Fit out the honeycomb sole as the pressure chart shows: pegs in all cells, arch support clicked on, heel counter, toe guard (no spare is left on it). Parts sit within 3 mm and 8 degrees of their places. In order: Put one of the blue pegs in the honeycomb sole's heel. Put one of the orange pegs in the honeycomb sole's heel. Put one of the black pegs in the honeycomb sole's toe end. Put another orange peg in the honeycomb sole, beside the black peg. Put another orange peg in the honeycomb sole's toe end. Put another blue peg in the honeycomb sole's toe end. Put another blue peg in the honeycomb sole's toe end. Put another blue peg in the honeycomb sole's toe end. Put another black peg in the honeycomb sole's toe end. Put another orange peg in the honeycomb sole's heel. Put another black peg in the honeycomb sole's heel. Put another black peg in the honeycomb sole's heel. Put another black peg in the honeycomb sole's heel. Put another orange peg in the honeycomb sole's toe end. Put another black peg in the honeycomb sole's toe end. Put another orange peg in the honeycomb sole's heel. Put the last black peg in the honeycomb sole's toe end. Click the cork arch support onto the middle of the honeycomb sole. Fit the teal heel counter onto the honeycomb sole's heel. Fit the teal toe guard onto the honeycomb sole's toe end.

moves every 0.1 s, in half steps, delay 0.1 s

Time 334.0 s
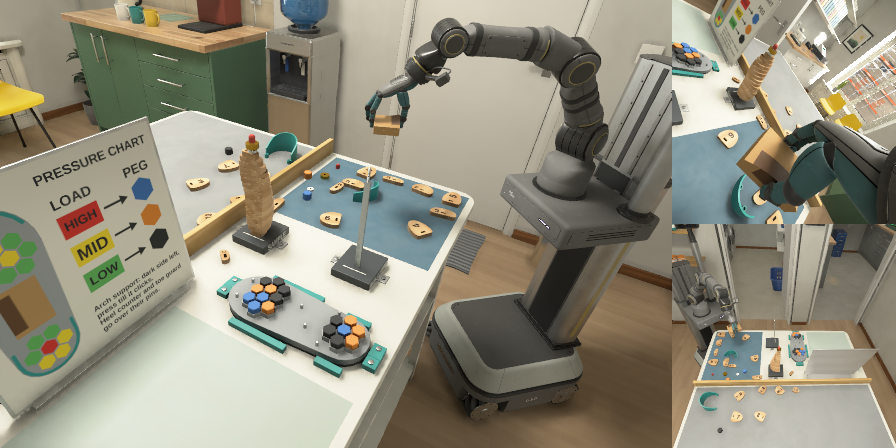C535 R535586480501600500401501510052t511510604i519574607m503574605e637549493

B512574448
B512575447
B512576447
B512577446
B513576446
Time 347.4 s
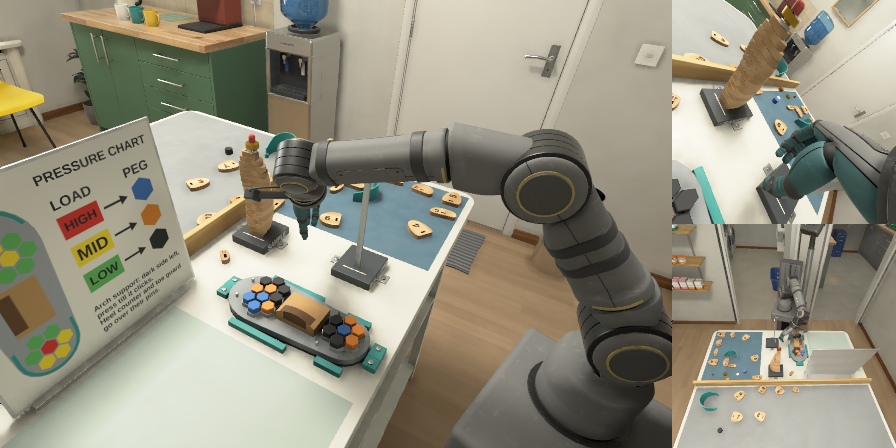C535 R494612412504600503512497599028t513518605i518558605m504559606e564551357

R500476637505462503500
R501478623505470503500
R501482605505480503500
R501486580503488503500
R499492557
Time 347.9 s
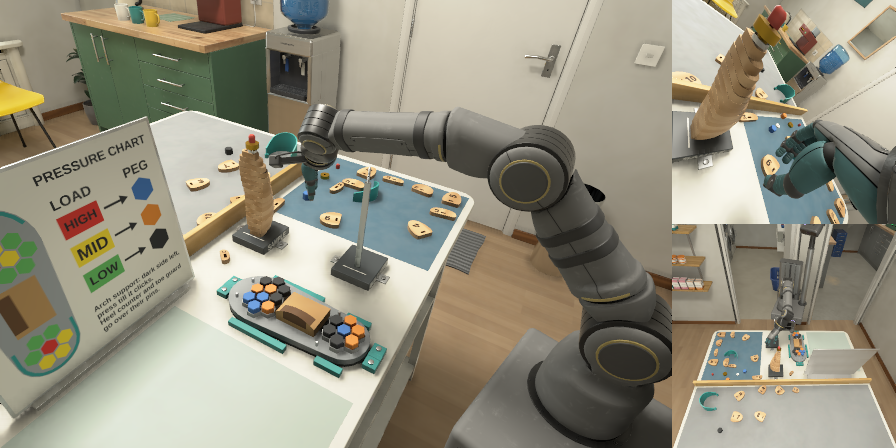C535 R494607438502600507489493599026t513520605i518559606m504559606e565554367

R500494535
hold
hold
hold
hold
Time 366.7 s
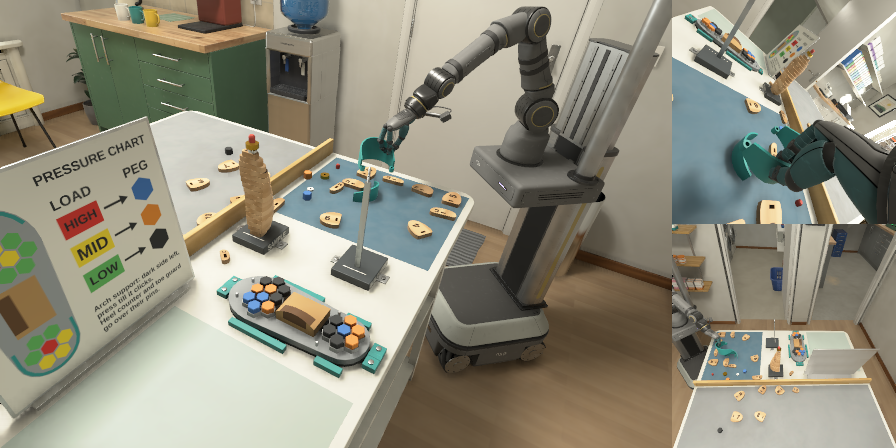C535 R544617509486599494410485459000t512531604i517542605m503545605e635541559

B492558460
B491561458
B490563456
B490566454
B491568452
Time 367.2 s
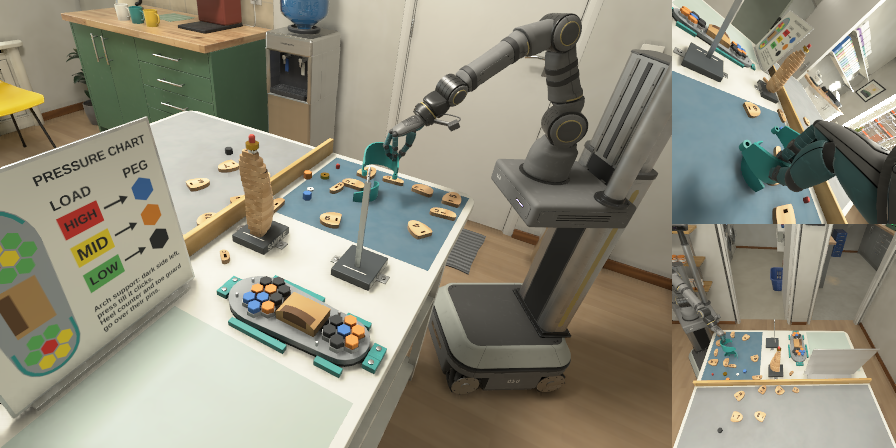C535 R547617500486599496405485473000t512531604i517542605m503545605e644541536

B491570451
B490572450
B489573449
B490574448
B490575448
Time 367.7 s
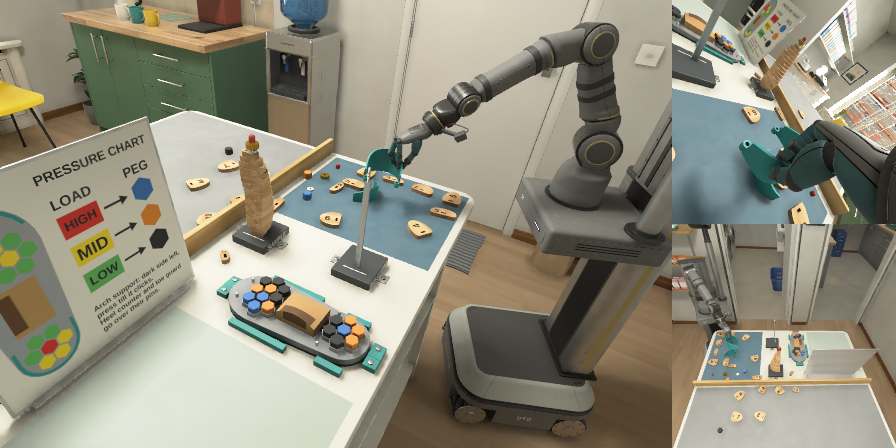C535 R548617490485599498402485489000t512531604i517542605m503545605e651541506

B490576447
B489576447
B489576447
B490576448
B490575448
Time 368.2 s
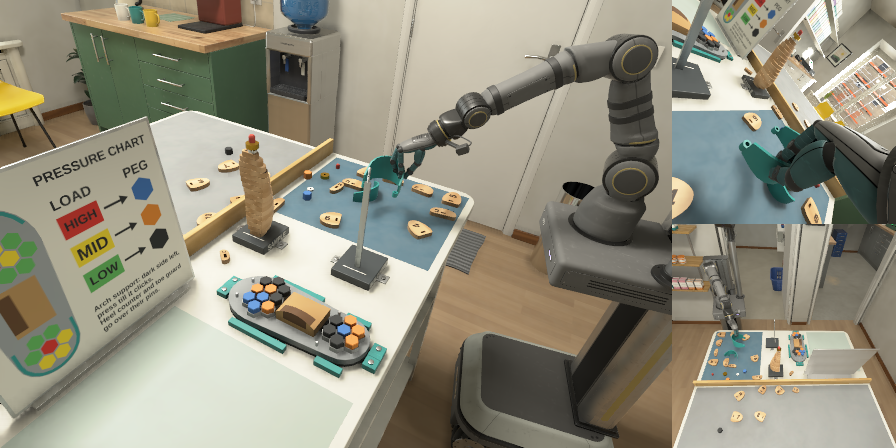C535 R548617476485599502402485510000t512531604i517542605m503545605e652541473

B490574448
B490573449
B490571451
B490569452
B490567453
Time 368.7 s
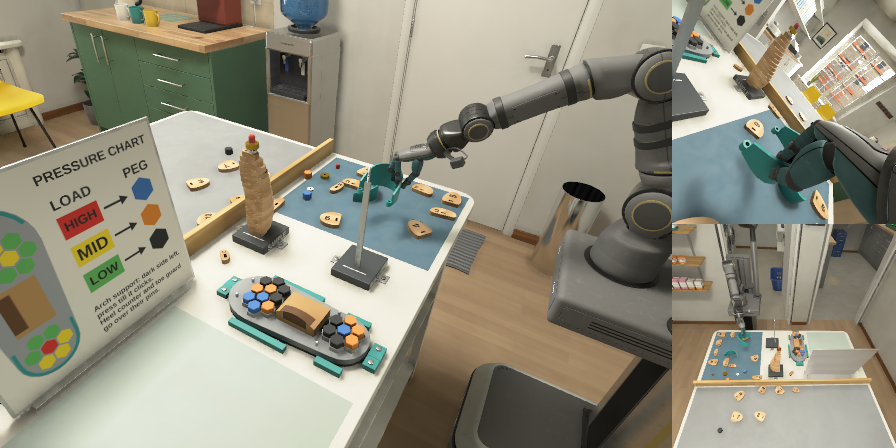C535 R545617464486599505405485529000t512531604i517542605m503545605e646541442

R500500502 B491565454
B491563456
B491560458
B491557461
B492553463
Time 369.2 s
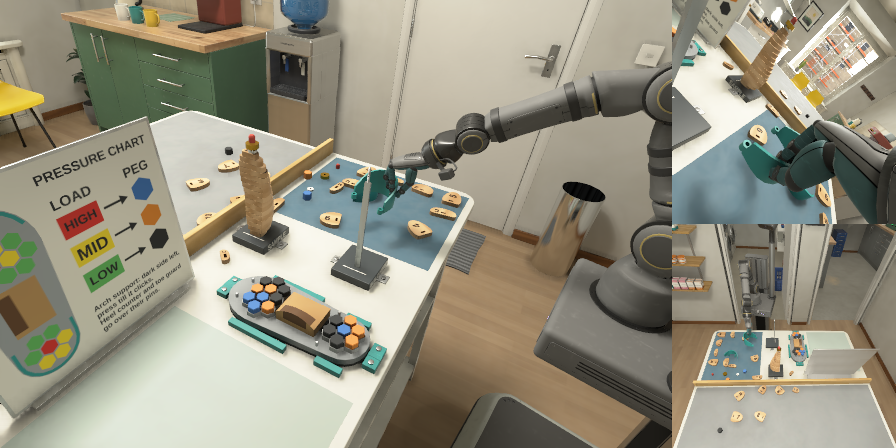C535 R541617454487599507411485544000t512531604i517542605m503545605e637541415

B493550465
B493546468
B493542471
B494538473
B495534476
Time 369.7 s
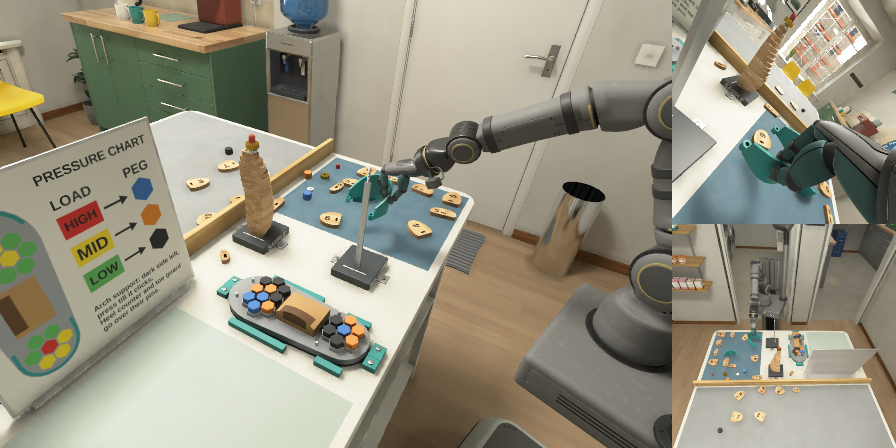C535 R536617447488599509418485555000t512531604i517542605m503545605e627541397

B495530479
B496525483
B496520486
B497516489
B498512492
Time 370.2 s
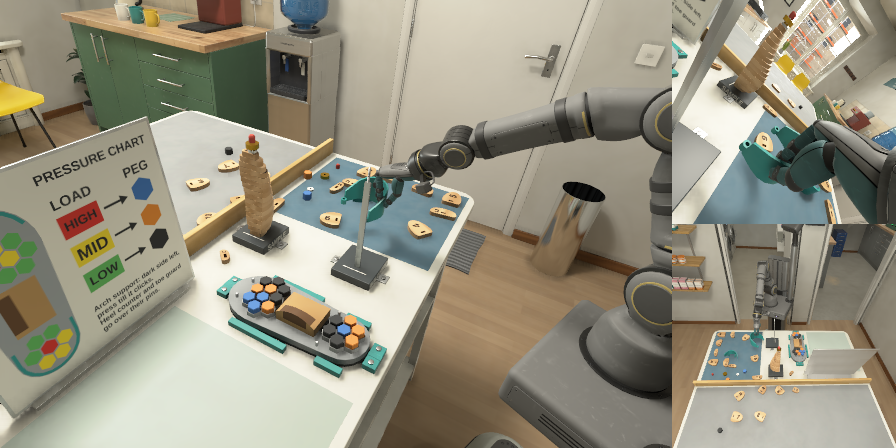C535 R533617444488599509422485561000t512531604i517542605m503545605e620541387

B499507495
hold
hold
hold
hold
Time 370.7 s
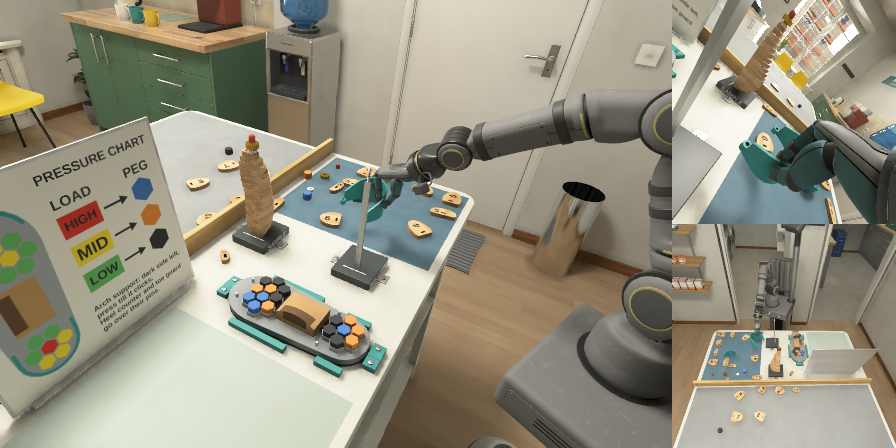C535 R533617443488599510423485562000t512531604i517542605m503545605e619541384

R500482500
R502460500500502500500
R500424500500506500500
R498396500500510500500
R491376494498516500500
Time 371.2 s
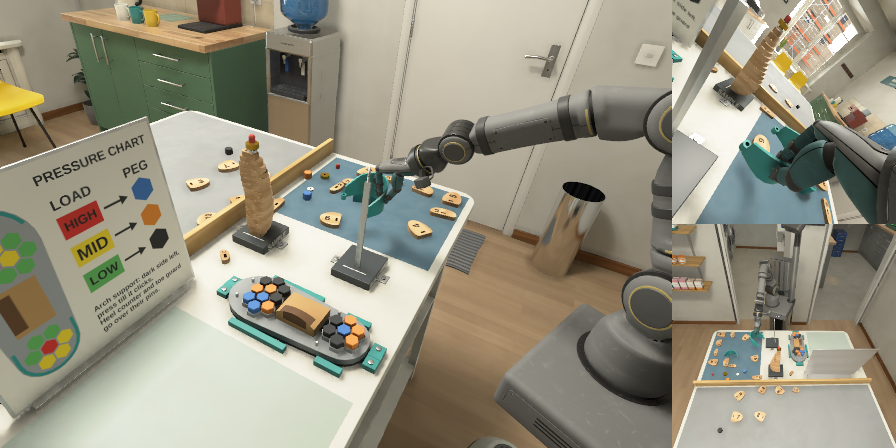C535 R533612443489599510424485563000t512531604i517542605m503545605e620540383

R482368488498518498500
R464368476498520498500
R450374466500520498500
R434384457500520500500
R423392450500520500500
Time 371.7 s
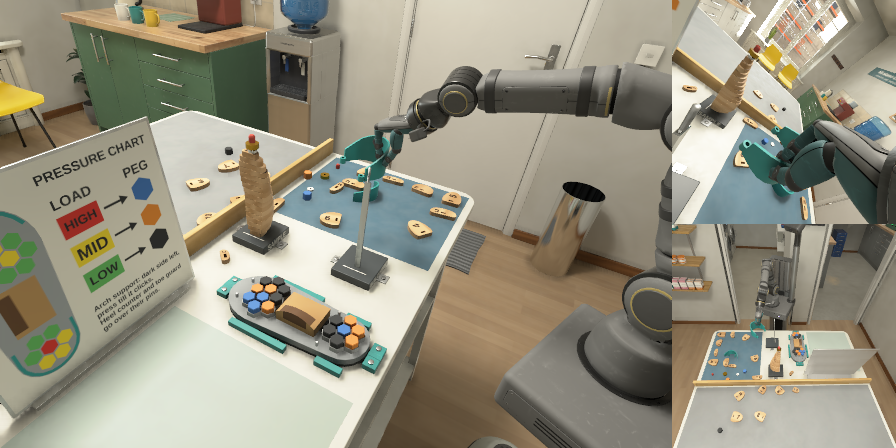C535 R528588440491599510431486571000t512531604i517542605m503545605e620539378

R420402447500520500500
R422410448500518500500
R428424453500514500500
R441436460500510500500
R455452472
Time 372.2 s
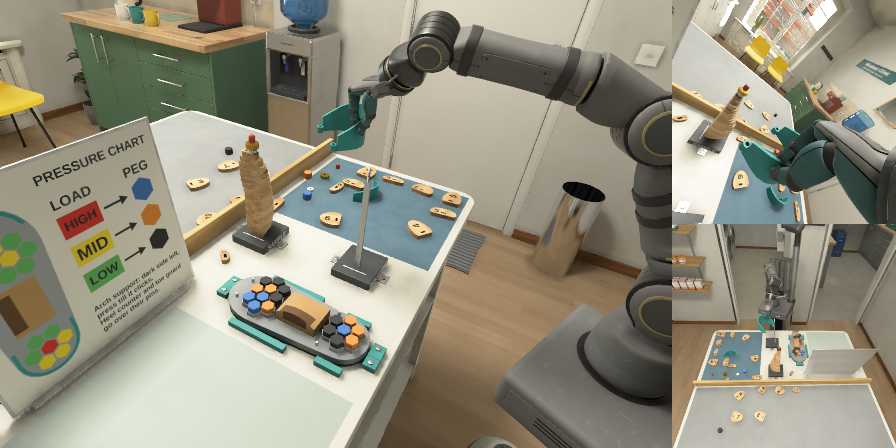C535 R513569430493599511440487579000t512531604i517542605m503545605e607544381

R470464479
R482478488
hold
hold
hold
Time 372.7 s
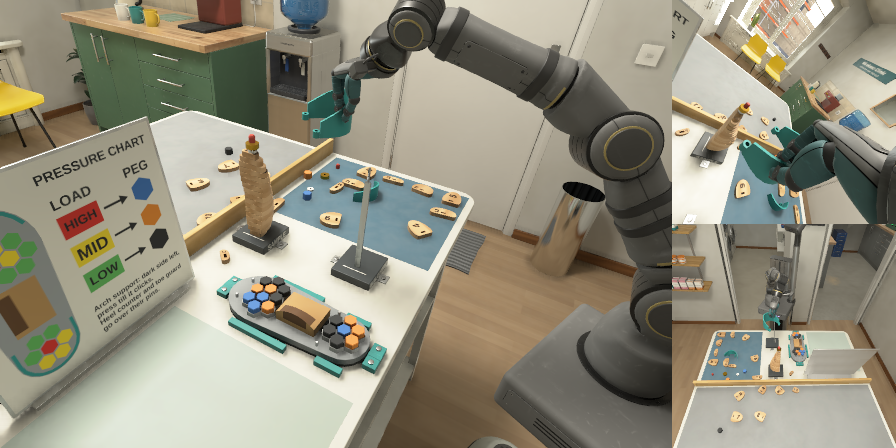C535 R507562426493599511442487581000t512531604i517542605m503545605e597549381

hold
hold
B499505498
B497517494
B494531489
B493538486
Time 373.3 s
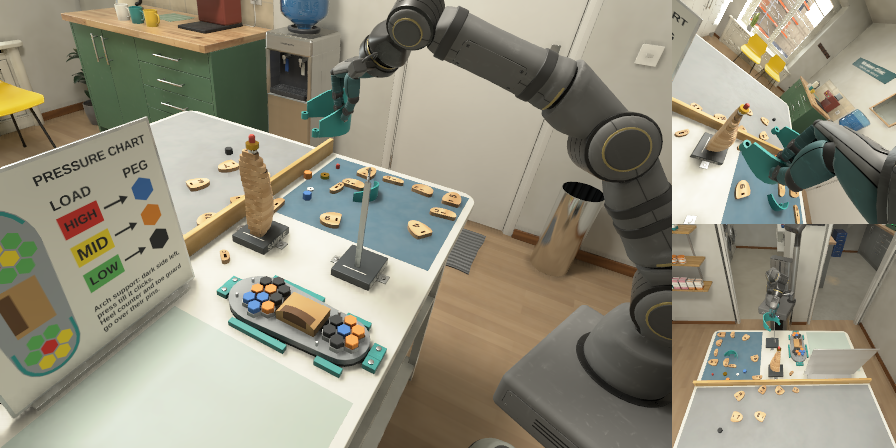C535 R506562426493599511443487581000t512531604i517542605m503545605e595550379

B493536487
B495524491
hold
hold
hold
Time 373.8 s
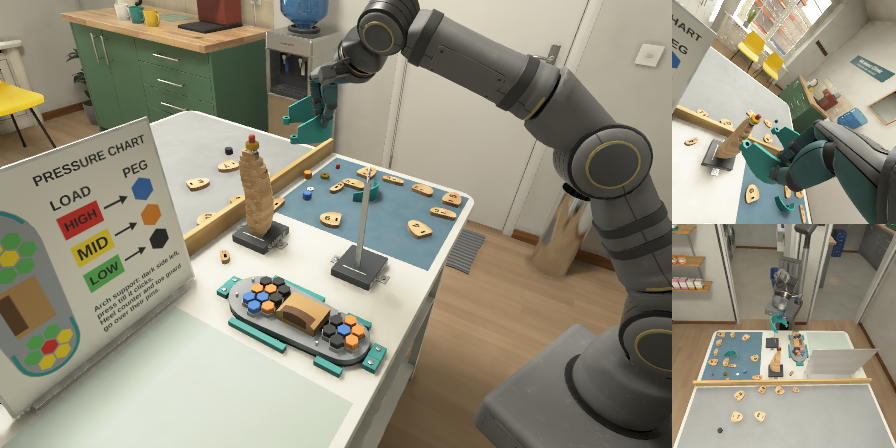C535 R498562418494599512446487583000t512531604i517542605m503545605e587549370

Rt502514495i500493498m501496498
hold
hold
hold
R505512487500502500500
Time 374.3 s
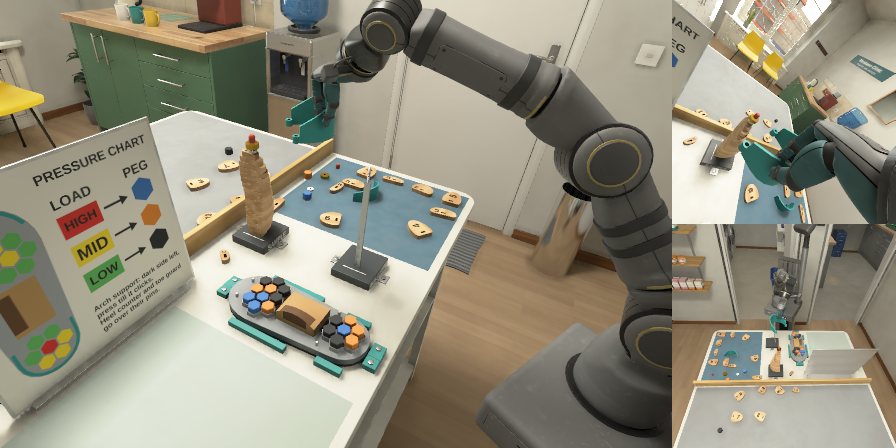C535 R499562419493599511446487583000t512531604i517543606m504545605e587550370

R507528469500504500500
R515554442500514500500
R520576418498526500500
R524592401498536498500
R524600393497544497500
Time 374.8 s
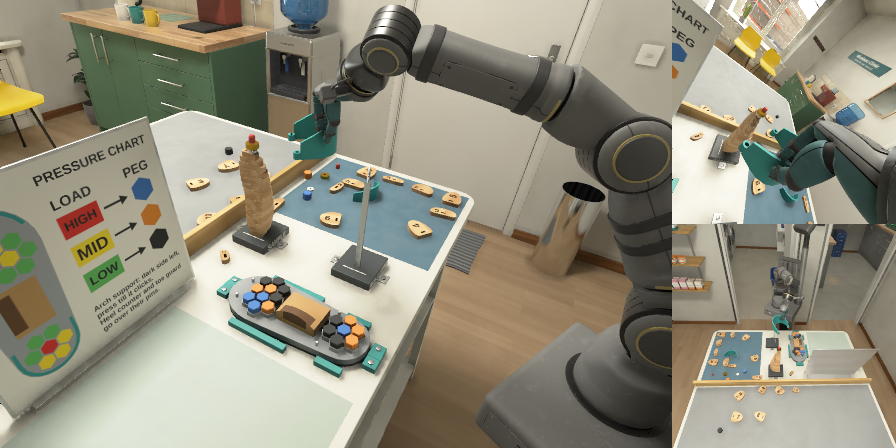C535 R500569412494599512451487586000t512531604i517543606m504545605e592545366

R526602391498548498500
R524602391498550498500
R526602391498550498500
R524602391497550497500
R525602389497550497500
